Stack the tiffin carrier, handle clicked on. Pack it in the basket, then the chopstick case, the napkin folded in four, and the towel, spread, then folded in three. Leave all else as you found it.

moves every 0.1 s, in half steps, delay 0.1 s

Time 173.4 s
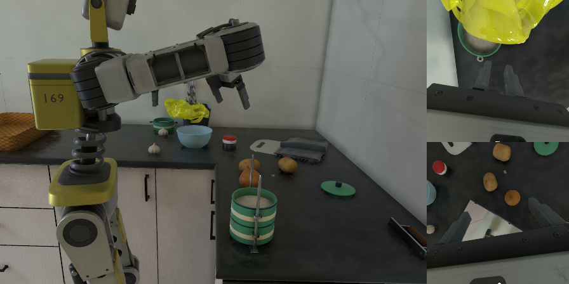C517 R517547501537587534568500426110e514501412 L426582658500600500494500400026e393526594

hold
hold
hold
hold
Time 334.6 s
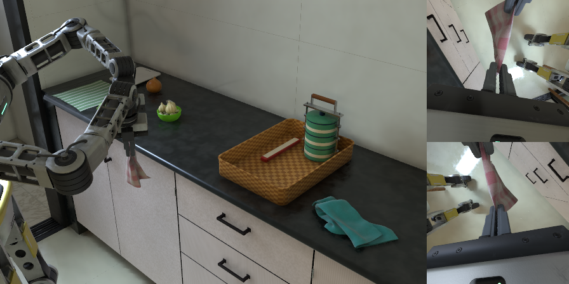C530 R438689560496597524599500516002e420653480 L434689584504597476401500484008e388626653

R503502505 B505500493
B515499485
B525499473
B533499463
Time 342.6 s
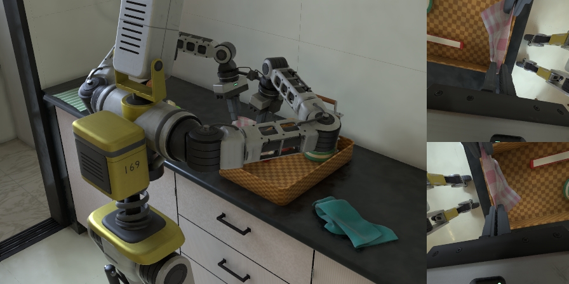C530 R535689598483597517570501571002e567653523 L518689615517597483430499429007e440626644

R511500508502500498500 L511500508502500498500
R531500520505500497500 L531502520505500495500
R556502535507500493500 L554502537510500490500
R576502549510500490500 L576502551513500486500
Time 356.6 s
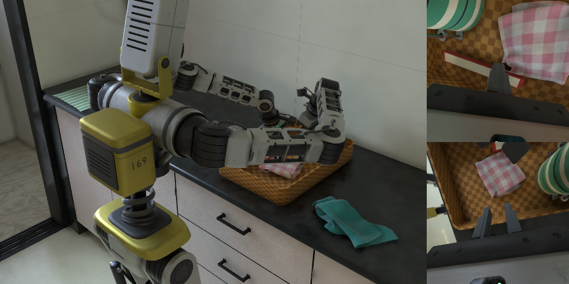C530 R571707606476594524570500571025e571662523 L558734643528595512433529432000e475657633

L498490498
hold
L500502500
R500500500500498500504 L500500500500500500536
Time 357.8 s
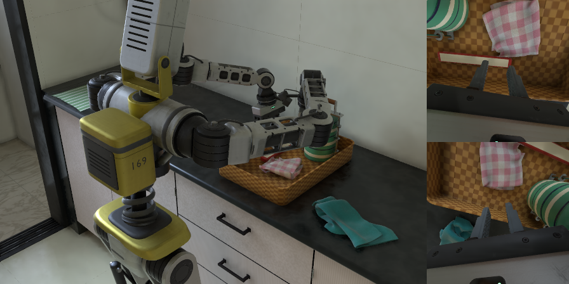C530 R573709613498600507519494598029e566658537 L550720642514599490419506442036e473654635

R505518527500440465500e492492519 L451466501498524510500
R505520529504438468500e497494506 L451468501503526507500e463468526
R503524527506438469500 L453472501503524505500e465468526
R501530527508440469500 L457476500504520503500
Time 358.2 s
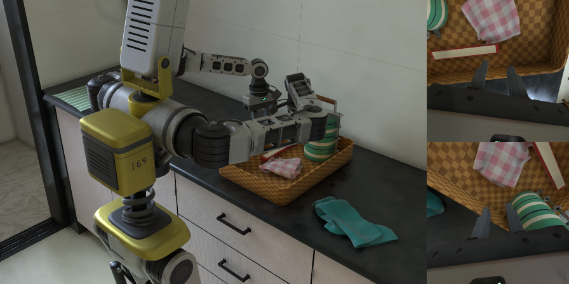C530 R574713620520597512471494595029e564656541 L540712642506599489409501459036e467648640

R501532527511442472500 L463482501504518503500
R499530524511446474500 L471484503504516503500
R499524518510458479500 L478486500502512502500
R497518514507472487500 L482490501502508500500
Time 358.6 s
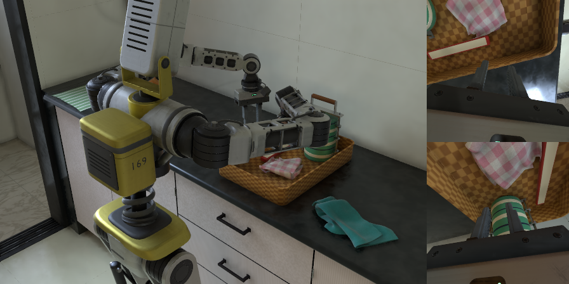C530 R574719625531590530433499575029e565659538 L533709643503600491404500471036e460643645

R500508508503486494500
R500502502
hold
L500500498
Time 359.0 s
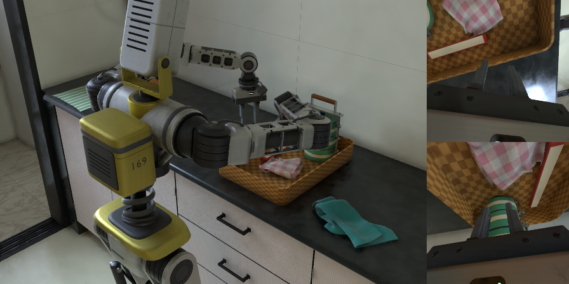C530 R574721626532588535427500568029e566661537 L531708643503600492404500473036e458642646

hold
hold
R502520511502488498500
R502540523505476495500
R501550527505472495500
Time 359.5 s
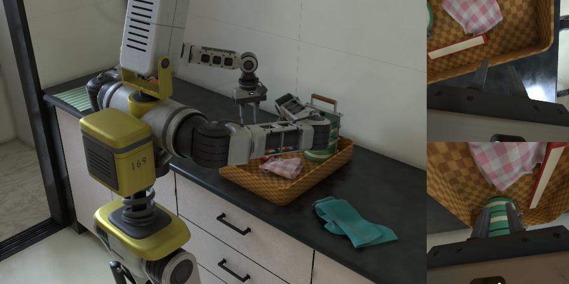C530 R574724628530588537423500563029e565662537 L531707642503600492404500473036e458642646

R501548525505474497500
R501544516504482499500
R500538508502492498500
R502534502
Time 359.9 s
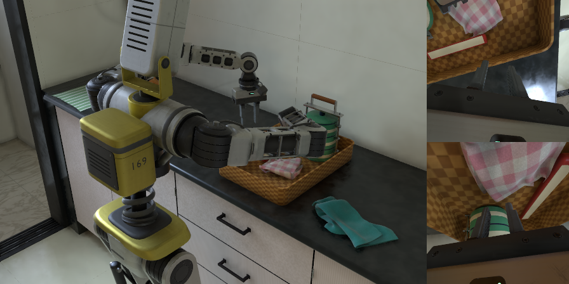C530 R574734632526586544414500550029e563668538 L531707643503600492404500473036e458642646

R500534500
R500534500
R498530500
R500518500
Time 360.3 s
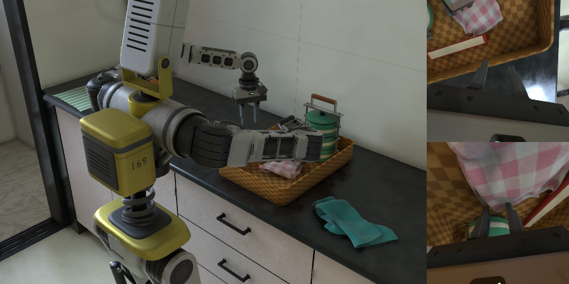C530 R574741633526586544413500550029e561672539 L531707642503600492404500473036e458642646

hold
hold
hold
R500500500500498500490
R500500500500498500490
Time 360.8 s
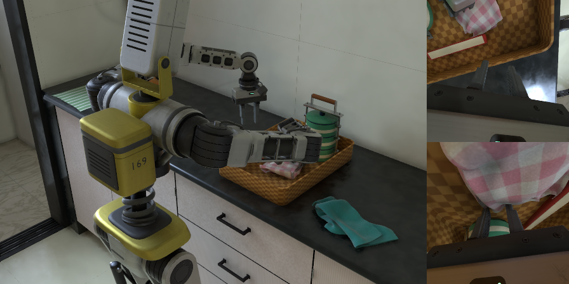C530 R574743633526586545413500550029e561673539 L531708642503600491404500473036e458642646

R500500500500500500490
R500500498500500500490
R500500500500500500493
R500500500500500500495
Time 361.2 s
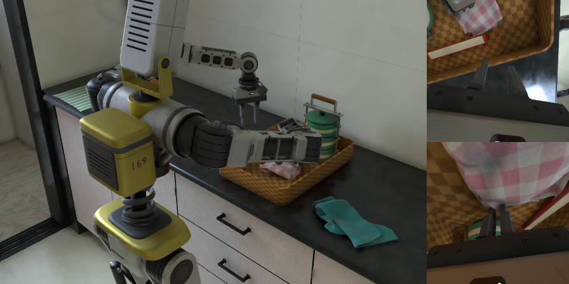C530 R574743633525586545413500549004e561673539 L531707642503600491404500473036e458642646

hold
hold
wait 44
R497482493498502502500
R495462485493502505500
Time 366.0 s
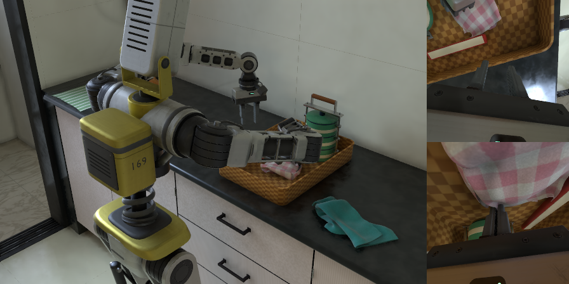C530 R574742633526585545413500549002e561673539 L531707642503600491404500473036e458642646

R493448474491508506500e519462487
R489446463488514508500
R485442452488520510500
R480438445486524512500
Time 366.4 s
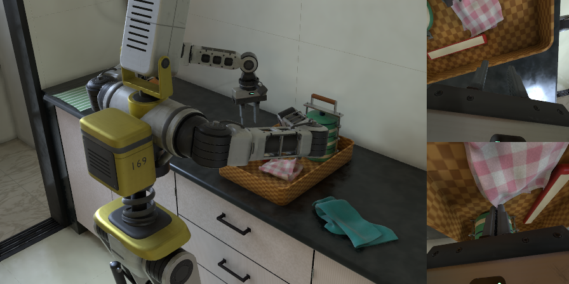C530 R572733627524589538416500554002e565666536 L531707643503600491404500473036e458642646

R477440439485528513500
R474444434485530515500
R471454425483532517500
R468464421482536519500
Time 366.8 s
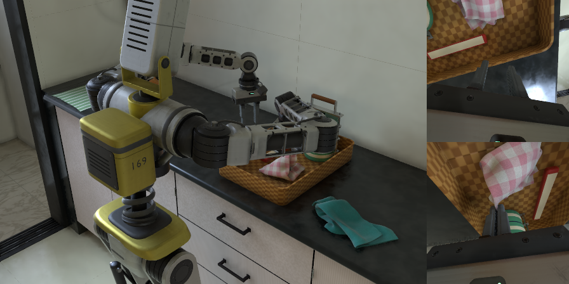C530 R567720614522595524429498570002e569659530 L531708643503600491404500473036e458642646

R467476418484538519500e513486462
R465484418486538520500e514488458
R466494422488536518500e512496459
R469502429491532517500e510502457
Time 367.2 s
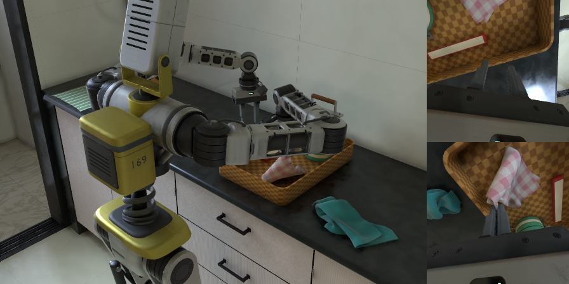C530 R560714596512599509450498587002e572655522 L531708643503600491404500473036e458642646

R471504436493530513500
R473510438494530511500
R476512445496526509500
R478512453497522507500
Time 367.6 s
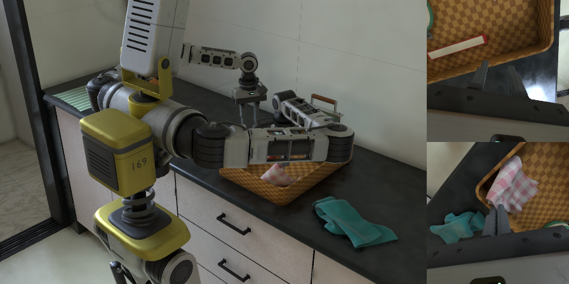C530 R553715580503600502474499597002e574657509 L531707643503600491404500473036e458642646

R487506473497514506500
R496502491
hold
hold
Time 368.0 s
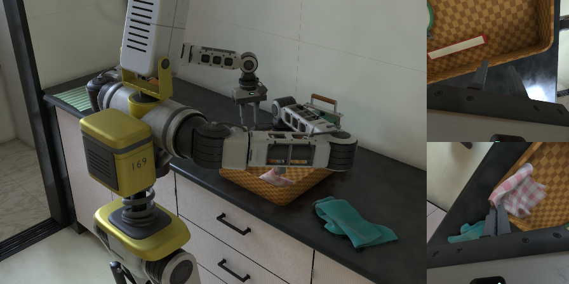C530 R551716575500600500483500598002e574658507 L531707642503600491404500473036e458642646

hold
R501476504500510500500 L486492499502492502500
R500448510500522500500 L469482500502480502500
R499420514500534500500 L453472501502468502500
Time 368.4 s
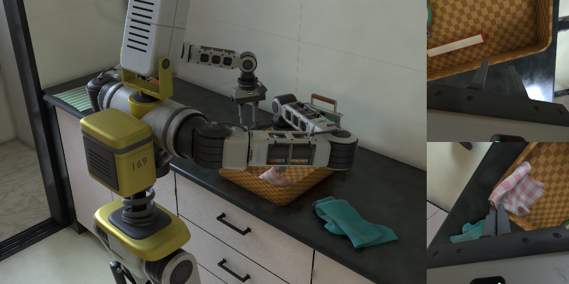C530 R551713576500600500488500599002e574657507 L529706642502600492405499469036e457642646

R501402516500542500500 L440464503504460503500e441464519
R501392518500548500500 L431458501504454503500e434460518
R499388518500554500500 L425454500503450505500e426462515
R499386518500558500500 L422454502503448505500e429464509
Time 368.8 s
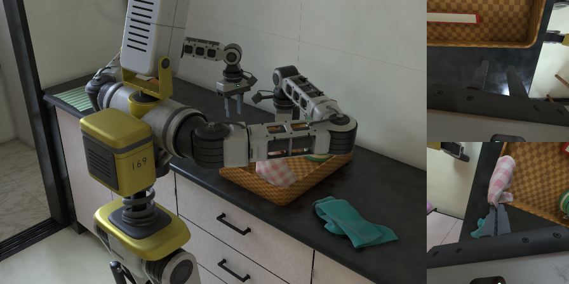C530 R551691580500600500521500598002e574648511 L515698643503600496419499441036e445635650

R499386516500560500500e488428520 L423454500503448505500
R499392514500562500500e481410515 L429460499503454505500
R497402514500558500500e476410510 L441466501503460505500
R498424512500546500500e478436510 L455474502501470504500
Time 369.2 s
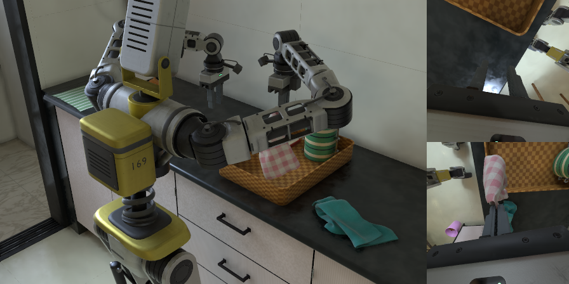C530 R551667583500600501562499579002e571633515 L499689643501600499446500416036e429628652

R500446508500532500500e482456507 L469482500502480502500
R501472504500516500500 L486490499500490502500
L496496499
hold
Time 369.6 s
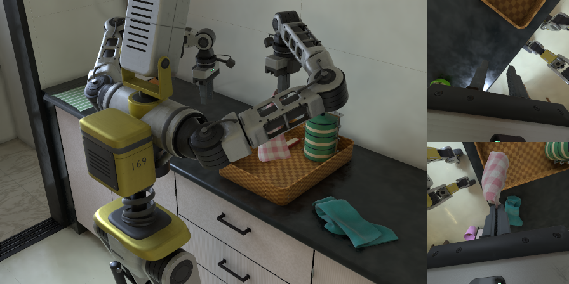C530 R551657584500600500576500565002e568622517 L494685643500600500458500409036e423626652

hold
hold
hold
hold
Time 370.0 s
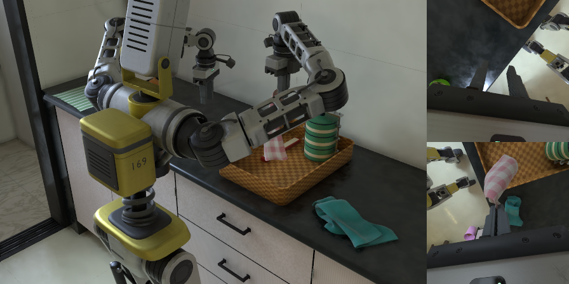C530 R551657585500600500576499565002e568622517 L494686643500600500457499410036e423626652

hold
hold
hold
hold
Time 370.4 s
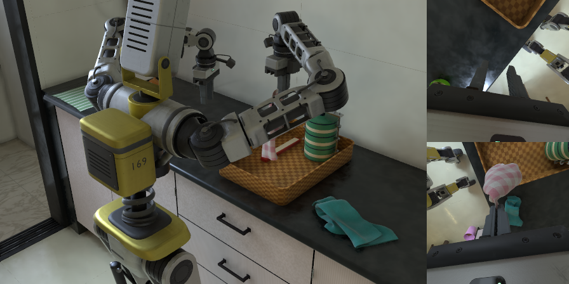C530 R551657585500600500576499565002e568622517 L494686643500600500457499410036e423626652

hold
hold
hold
hold
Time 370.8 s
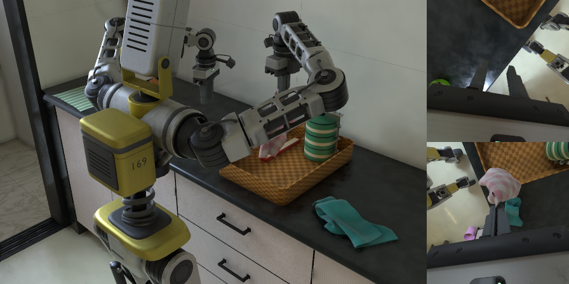C530 R551657585500600500576499565002e568622517 L494686643500600500457499410036e423626652

hold
B499500496
B499500488
L500500500 B498500480
